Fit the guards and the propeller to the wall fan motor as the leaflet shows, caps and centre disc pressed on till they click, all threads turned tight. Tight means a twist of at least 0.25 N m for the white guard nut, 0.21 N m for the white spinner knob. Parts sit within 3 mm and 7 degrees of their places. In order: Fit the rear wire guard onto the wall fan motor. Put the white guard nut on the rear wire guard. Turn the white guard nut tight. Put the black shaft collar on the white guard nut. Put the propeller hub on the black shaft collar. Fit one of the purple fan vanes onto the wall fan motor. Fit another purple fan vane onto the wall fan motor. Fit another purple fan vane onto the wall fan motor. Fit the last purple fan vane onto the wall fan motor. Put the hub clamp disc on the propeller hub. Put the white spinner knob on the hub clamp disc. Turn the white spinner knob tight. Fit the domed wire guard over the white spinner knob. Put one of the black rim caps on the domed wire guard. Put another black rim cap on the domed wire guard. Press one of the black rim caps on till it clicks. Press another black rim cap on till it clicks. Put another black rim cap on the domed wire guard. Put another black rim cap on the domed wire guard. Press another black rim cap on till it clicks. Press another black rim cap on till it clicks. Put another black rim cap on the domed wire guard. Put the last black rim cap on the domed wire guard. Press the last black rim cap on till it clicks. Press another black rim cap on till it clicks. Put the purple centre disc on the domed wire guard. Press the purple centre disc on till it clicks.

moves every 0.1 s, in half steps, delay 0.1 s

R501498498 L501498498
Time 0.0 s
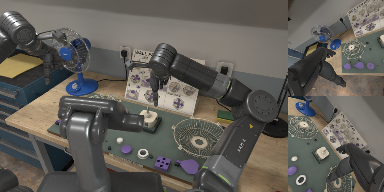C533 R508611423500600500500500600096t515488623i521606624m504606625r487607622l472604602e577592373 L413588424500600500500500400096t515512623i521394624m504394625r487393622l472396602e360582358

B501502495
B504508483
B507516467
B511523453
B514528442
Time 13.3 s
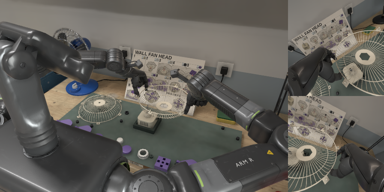C533 R542629429480597512551500586033t515514624i515579626m506544574r490540566l479539560e578588330 L492629458521597488449501414032t515486624i515420625m506457574r490460566l479461559e392580430

R422498547502482501500e471492564 L413500509500484500500i500501500
R430516539502484501500t504501501 L425516508500486500500e439508488
R456536523 L456538503
R480550508 L487550498500498500500
R494562499i500499500 L501560494
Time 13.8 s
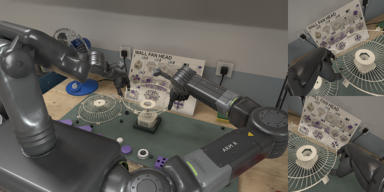C533 R527634439478597510540500591033t515514625i515579625m506544574r490540566l479539560e572587344 L473634462523597491460501408033t515486624i515421625m506457574r490460566l479461559e375581428

R498546499 L505544494
R496524498 L504524495i501501501
R495506497500498500500
Lt504499500
Rt504501500 L501496494
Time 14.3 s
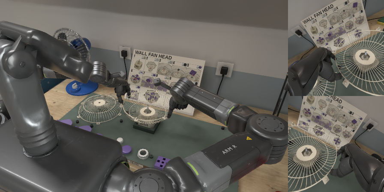C533 R527643438478597509540500592033t515514625i515579625m506544574r490540566l479539560e572592345 L473643462522597491460500408033t515486624i515421626m506457574r490460566l479461559e375586429

Rt504501499i500499501 Li501501500
hold
Rt505501499 L504498495
R495498497 L504500495i501501499
R495500497 L503502495
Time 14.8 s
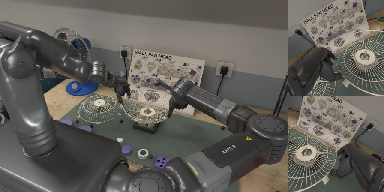C533 R527643438478597509540500592033t515514624i515579626m506544574r490540566l479539560e572592345 L473643461522597491460500408032t515486624i515420626m506457574r490460566l479461559e375586429

R495502497503500499500i501500500 L503504493
R496504498 L503506493499500497500i501501500
R495512497500500500500 L503512493
R495518497t505502501i501499499 L503518495
R494518499 L503518495
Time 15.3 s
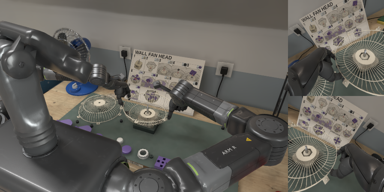C533 R527646438479597510540499592033t515514624i515580626m506544574r490540566l479539560e572593344 L473646461523597490461500408032t515486624i515420625m506457574r490460566l479461559e375588429

R496514500 L504514495e506502501
Li501502500
hold
hold
R502496496 L496496498t503499501
R508494493 L491494500
